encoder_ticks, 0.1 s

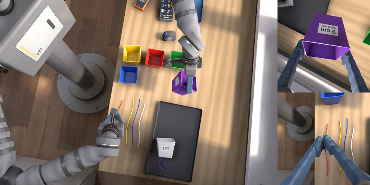R joints 86 41 -93 100 -92 87 -96, 467 -94 189, -27 40 -87, 83 55 0, 0. L joints 104 43 -115 89 -100 62 -121, 660 218 218, 32 -22 -92, -47 81 -36, 85. Camera 592 -81 1211, -9 13 -99, 83 56 0
3024,2519,985,3182,998,3038,959,0,3234,2537,744,3064,915,2752,676,85

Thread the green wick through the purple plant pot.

3081,2489,1005,3146,1013,3089,986,0,3181,2572,817,3029,1056,2751,612,77
